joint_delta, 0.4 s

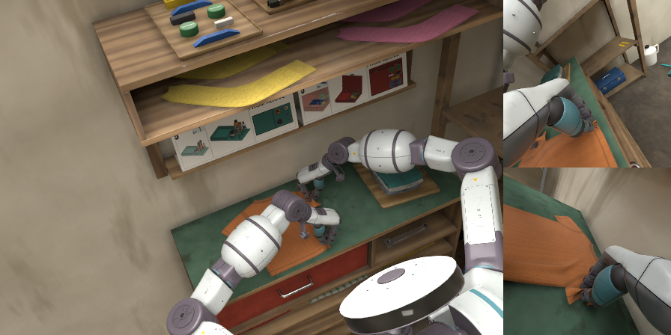R joints 146 42 -125 81 -51 37 147, 900 -205 862, 3 2 -100, 61 79 3, 0, tips 21 45 154, 31 63 155, 6 61 153. L joints 112 25 -71 102 90 -68 -21, 676 -137 883, 5 -2 -100, 5 100 -2, 0, tips 21 -48 154, 30 -64 155, 6 -60 154. Torso joints 286. Base. Camera -249 397 2185, 71 -24 -66, -43 -89 -14

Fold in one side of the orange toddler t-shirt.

R499509517508498500464500t505538483i497475488m501491495 L501501501501501499500500t505462482i498527488m501509495 B500500500
